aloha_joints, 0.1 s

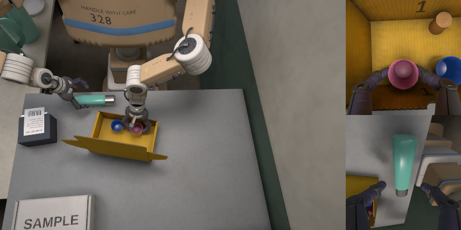R joints 87 48 -105 125 -57 1 -15, 267 -177 85, -14 39 -91, -99 -1 14, 69, tips 0 -43 146, 0 43 146. L joints 94 -7 -123 88 -54 -15 -98, 412 31 39, 32 -7 -95, -23 -97 0, 48, tips 0 32 146, 0 -32 146. Torso joints 507. Base. Camera 690 76 960, -34 12 -93, 8 99 10
[1.641, -0.122, -2.146, 1.544, -0.949, -0.266, -1.706, 0.38, 0.000, 0.032, 0.146, 0.000, -0.032, 0.146, 1.513, 0.831, -1.828, 2.176, -0.988, 0.018, -0.263, 0.55, 0.000, -0.043, 0.146, 0.000, 0.043, 0.146, 0.507, 0.000, 0.000, 0.000]

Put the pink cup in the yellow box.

[1.640, -0.122, -2.147, 1.541, -0.948, -0.265, -1.707, 0.45, 0.000, 0.038, 0.146, 0.000, -0.037, 0.146, 1.513, 0.830, -1.828, 2.176, -0.988, 0.018, -0.263, 0.55, 0.000, -0.043, 0.146, 0.000, 0.043, 0.146, 0.507, 0.000, 0.000, 0.000]
